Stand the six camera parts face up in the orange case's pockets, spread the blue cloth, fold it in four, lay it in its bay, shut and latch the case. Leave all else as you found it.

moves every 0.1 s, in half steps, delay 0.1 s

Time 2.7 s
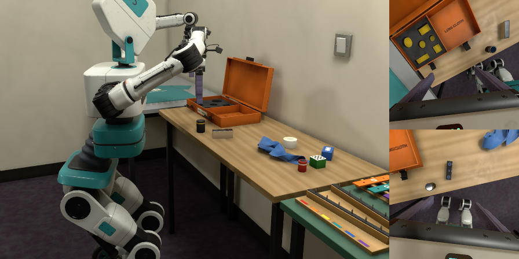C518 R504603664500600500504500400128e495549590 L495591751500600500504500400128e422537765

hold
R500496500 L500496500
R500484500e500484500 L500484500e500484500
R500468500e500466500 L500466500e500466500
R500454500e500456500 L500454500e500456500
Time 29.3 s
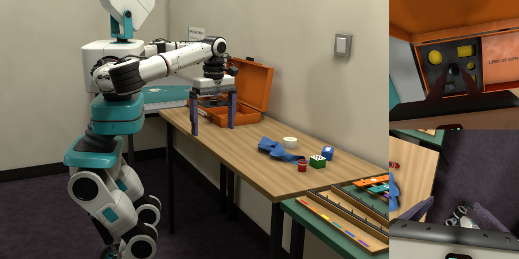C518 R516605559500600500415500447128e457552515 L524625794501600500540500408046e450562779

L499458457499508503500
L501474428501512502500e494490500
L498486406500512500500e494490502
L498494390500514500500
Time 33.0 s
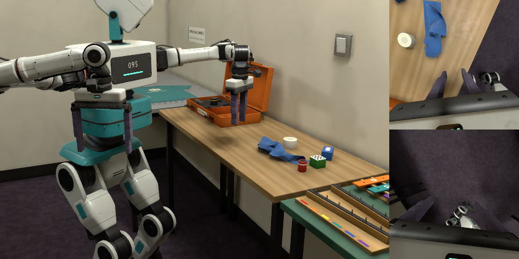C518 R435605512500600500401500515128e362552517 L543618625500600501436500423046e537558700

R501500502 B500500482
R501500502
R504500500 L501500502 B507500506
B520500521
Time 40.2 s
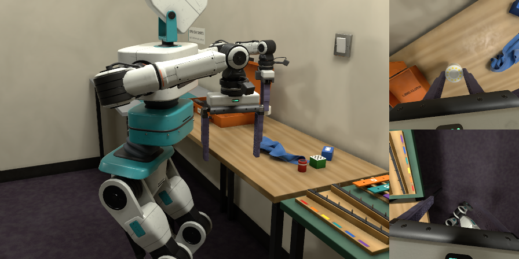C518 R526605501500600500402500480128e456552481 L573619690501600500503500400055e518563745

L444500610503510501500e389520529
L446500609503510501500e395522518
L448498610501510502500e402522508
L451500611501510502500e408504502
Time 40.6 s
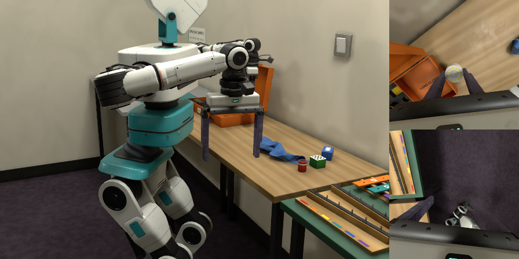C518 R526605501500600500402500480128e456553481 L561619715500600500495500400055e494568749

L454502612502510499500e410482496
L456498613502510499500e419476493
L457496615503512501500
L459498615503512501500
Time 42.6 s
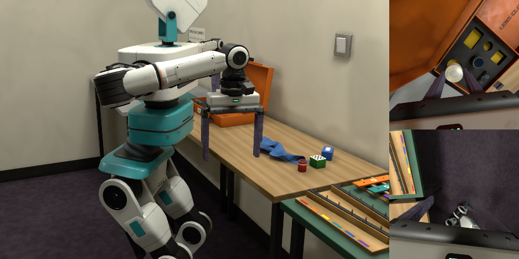C518 R526605501500600500402500480128e456552481 L528630816500600501464500407055e492565749

hold
L502500499
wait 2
L502500499
L504504498
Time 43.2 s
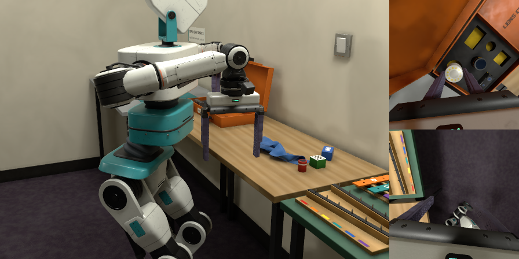C518 R526605501500600500402500480128e456552481 L528632816500600501464501407055e492565749

L505508496
L505510496
L501510497
L501510497
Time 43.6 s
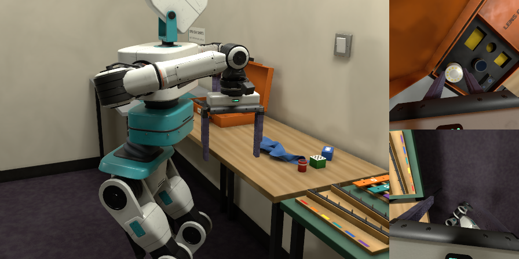C518 R526605501500600500402500480128e456552481 L529634815500600501464501407055e492566749

L502510499
L500510500
L500510500
L500510500
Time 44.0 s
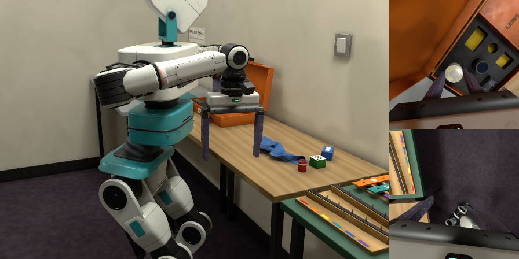C518 R526605501500600500402500480128e456552481 L529636815500600501464500407055e492567749

L500510500
L500510500
L500510500
L500510500
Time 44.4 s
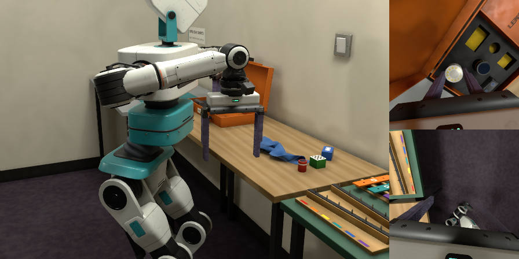C518 R526605501500600500402500480128e456552481 L529639815500600501464501407055e492568749

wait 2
L500500500
hold
L500500500500500500510
L500500500500500500508
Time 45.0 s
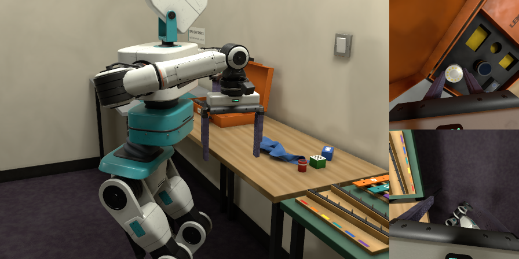C518 R526605501500600500402500480128e456552481 L529640815500600501464501407055e492568749

hold
hold
L500498500
L500486500
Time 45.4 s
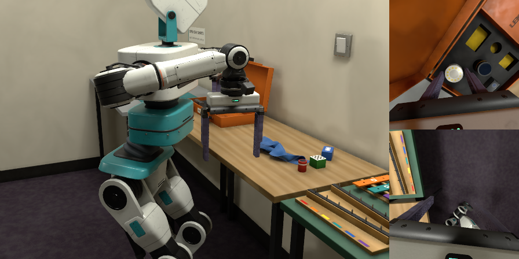C518 R526605501500600500402500480128e456552481 L529640815500600501464501407063e492568749

L500468500
L501452497
L501444493498498501503
L504446479498496501500
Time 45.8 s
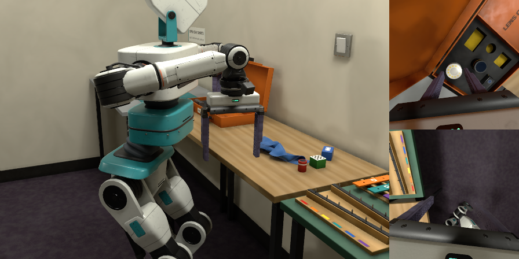C518 R526605501500600500402500480128e456552481 L529630814500600500465500406063e491564750

L510454461500492500500
L515472433500486500500
L523488408498482501500
L527498393498480501500
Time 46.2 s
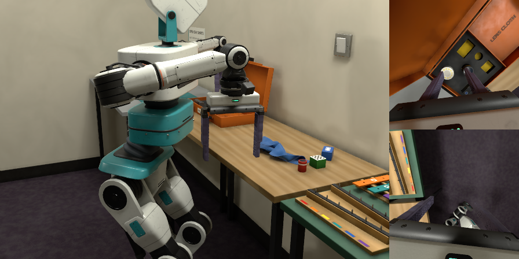C518 R526605501500600500402500480128e456552481 L533623800500600501474501403066e479563748

L532500383497476499500
L532500379497476499500
L534502378496476500500e481510495
L536502377496476500500e495514498
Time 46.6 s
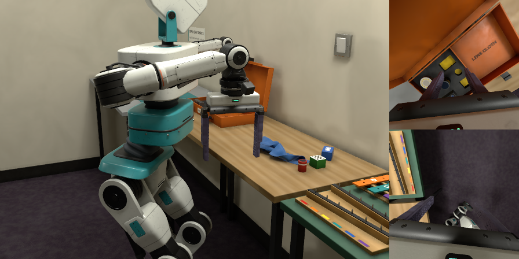C518 R526605501500600500402500480128e456553481 L540623774500600501492501400066e470565747

L536500379497476499500e507508501
L539500380497476499500e519504505
L541502379496476500500e534506508
L543500380496476500500
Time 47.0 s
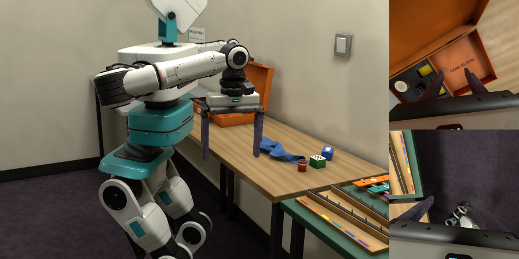C518 R526605501500600500402500480128e456553481 L548623748500600501510501401066e473566747

L543500380496476500500
L546502381498476501500
L550500382498476501500
L553500383497476499500
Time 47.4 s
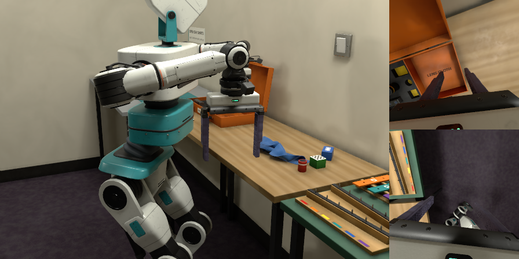C518 R526605501500600500402500480128e456552481 L558623722500600501529501404066e489564749

L555500386497476499500
L555500388497476499500
L558500389497474499500
L561500390498474501500
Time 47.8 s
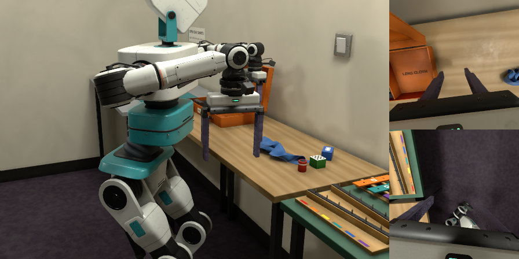C518 R526605501500600500402500480128e456552481 L570623697500600500546500411066e514563746

L563500391498476501500
Re500502500 L564500393497476499500e610494441
L567500394499476498500
L569498395499476498500
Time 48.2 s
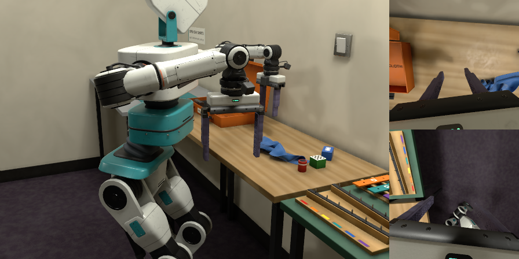C518 R526605501500600500402500480128e456552481 L584623672499600500562501422066e540562732

L569500395499476498500
L570500397498476496500
L573500398498476496500
L573500400499476498500e559492397
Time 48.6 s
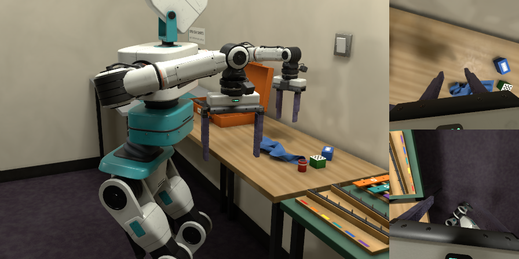C518 R526605501500600500402500480128e456552481 L599623649499600500576501435066e558562711

L575498399499476498500e550486391
L575498399498476496500
L576500401498476496500
L571500410499478498500
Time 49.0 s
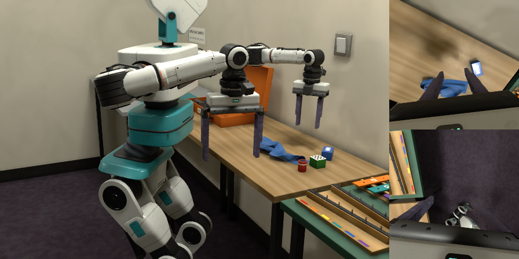C518 R526605501500600500402500480128e456553481 L615623626499600500586501450066e568561684

L563504422499480498500
L548516443498486496500
L530534468500492496500
L519542488
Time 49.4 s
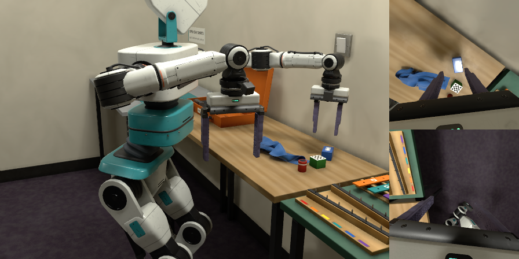C518 R526605501500600500402500480128e456553481 L625627613499600500592501460066e568562661

L509540496
L504528500
hold
hold
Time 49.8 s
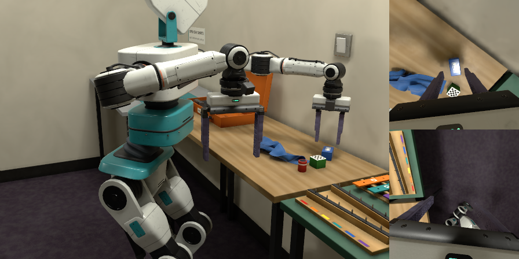C518 R526605501500600500402500480128e456553481 L626633612500600500592500460066e568565659

hold
hold
L504512505
L508526508
L507536506
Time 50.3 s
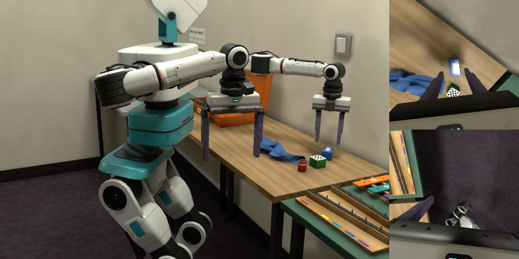C518 R526605501500600500402500480128e456553481 L627634613500600500592500460066e568567659

L504536505
L503532503
L503528501
L499516498
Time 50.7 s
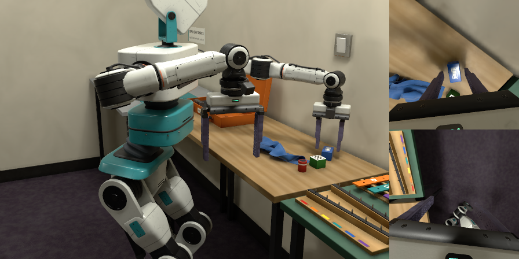C518 R526605501500600500402500480128e456553481 L628642614500600500592500460066e567570658

hold
hold
L501500502500500500465
hold
hold
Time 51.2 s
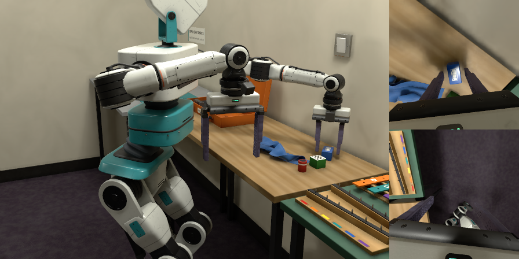C518 R526605501500600500402500480128e456553481 L628643614500600500592500460066e567571658

hold
hold
hold
hold
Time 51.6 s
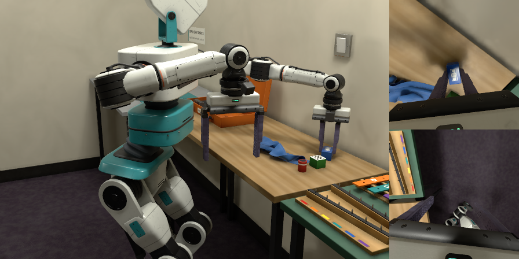C518 R526605501500600500402500480128e456553481 L628643614500600500592500460038e567571658

hold
hold
L500500500500500500504
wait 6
L500484500
L500466500e500478506
L500448500e502466506
L500440500
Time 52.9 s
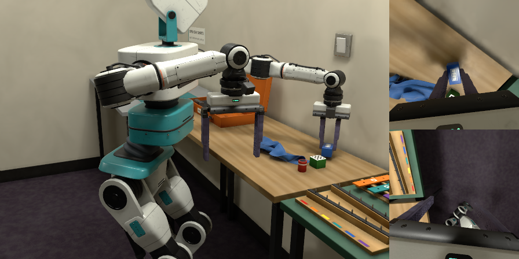C518 R526605501500600500402500480128e456552481 L628637614500600500592500460038e568567659

L498438501
L495436504
L487442516500496500500
L478452531500494500500
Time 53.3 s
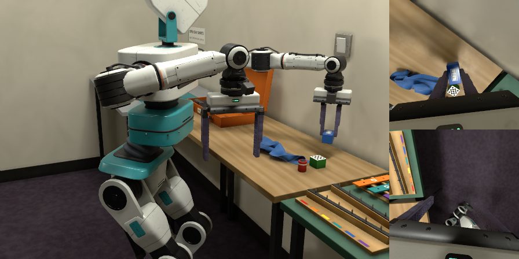C518 R526605501500600500402500480128e456553481 L626623615500600500592500461038e568560663

L460470555498492501500
L443484576499490503500
L431494589499486503500e481498631
L427500595501484502500
